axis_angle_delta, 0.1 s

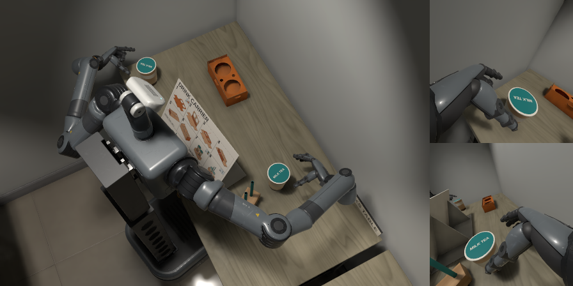R 460 -344 149, -54 59 -60, 73 69 2, 96, tips 17 -13 122, 29 106 123, 6 106 125, -18 107 121. L 262 516 152, 59 -53 -62, -67 -74 0, 70, tips 17 12 122, 29 -105 124, 6 -44 75, -13 -40 67. Base. Camera -148 -685 1792, 24 35 -90, 77 -64 -4

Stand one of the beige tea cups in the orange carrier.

right position: 0.0 0.0 0.0; thumb: 0.0 0.1 0.0; index: 0.0 0.0 0.0; middle: 0.0 0.0 0.0; ring: 0.0 0.0 0.0
left position: 0.3 -0.3 -0.6; rotation: 0.99 0.15 -0.05 0.2; gripper: 7.0; thumb: 0.0 0.0 0.0; index: 0.0 0.0 0.0; middle: 0.0 0.0 0.0; ring: 0.0 -0.1 0.1
